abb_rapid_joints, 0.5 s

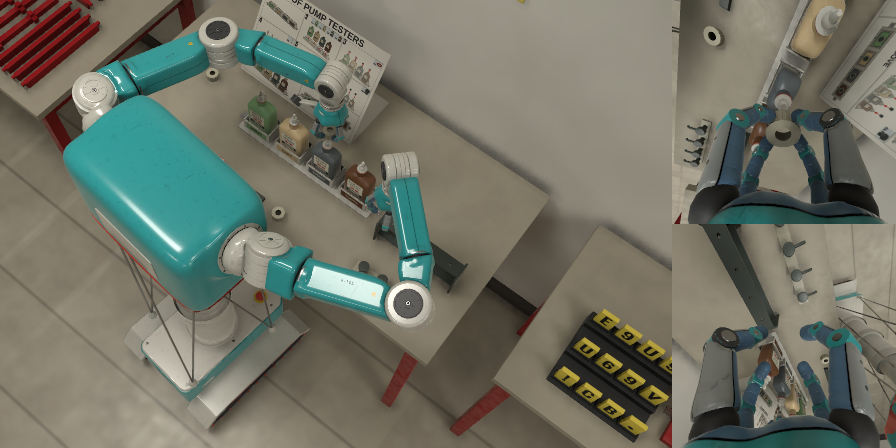R joints 63 89 -44 124 104 -97 -67, 356 -357 281, 1 1 -100, -49 87 0, 50, tips 0 -32 123, 32 0 123, 0 32 123, -32 0 123. L joints 95 8 -68 65 -91 95 153, 447 -79 227, 0 1 -100, 22 98 1, 30, tips 0 20 122, 21 0 122, 0 -23 122, -21 0 122. Torso joints 473. Base. Camera -310 -728 1796, 33 26 -91, 69 -72 4
T_ROB_R: MoveAbsJ [62.9,88.9,-44.1,123.8,104.4,-96.5,-67.0], vmax, fine, tool0;
T_ROB_R: g_MoveTo 50.3;
T_ROB_R: Set_thumb [0.0,-31.8,123.2];
T_ROB_R: Set_index [31.8,0.0,123.2];
T_ROB_R: Set_middle [0.0,31.9,123.1];
T_ROB_R: Set_ring [-31.9,0.0,123.0];
T_ROB_L: MoveAbsJ [95.1,7.6,-68.1,64.7,-91.0,94.7,152.6], vmax, fine, tool0;
T_ROB_L: g_MoveTo 29.5;
T_ROB_L: Set_thumb [0.0,20.1,122.4];
T_ROB_L: Set_index [21.4,0.0,122.4];
T_ROB_L: Set_middle [0.0,-22.8,122.1];
T_ROB_L: Set_ring [-21.5,0.0,122.4];
Set_torso [473.2];
Set_base [0.0,0.0,0.0];

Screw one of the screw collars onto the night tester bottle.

T_ROB_R: g_MoveTo 50.4;
T_ROB_R: Set_thumb [0.0,-31.9,123.0];
T_ROB_R: Set_index [31.9,0.0,123.1];
T_ROB_R: Set_middle [0.0,32.3,123.2];
T_ROB_R: Set_ring [-32.8,0.0,122.9];
T_ROB_L: MoveAbsJ [91.2,6.9,-71.0,65.5,-93.5,91.0,152.9], vmax, fine, tool0;
T_ROB_L: g_MoveTo 14.8;
T_ROB_L: Set_thumb [0.0,7.2,116.4];
T_ROB_L: Set_index [1.7,0.0,112.7];
T_ROB_L: Set_middle [1.0,-2.8,113.1];
T_ROB_L: Set_ring [-1.5,0.0,113.4];
